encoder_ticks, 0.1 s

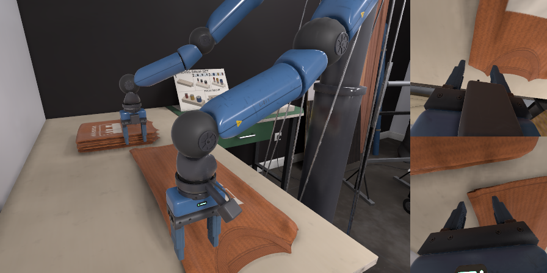R joints 12 40 28 0 -68 -102, 610 -332 863, 0 0 -100, -100 1 0, 60. L joints 7 36 36 0 -72 -97, 609 279 864, 0 0 -100, -100 0 0, 60. Torso joints 830. Base. Camera 748 602 1214, -41 -84 -35, -90 44 0
2190,2505,2363,2049,1277,886,60,2127,2456,2456,2051,1233,944,60,830,0,0,2048

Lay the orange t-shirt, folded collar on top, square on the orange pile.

2189,2461,2488,2048,1197,886,66,2127,2425,2553,2050,1166,944,66,830,0,0,2048
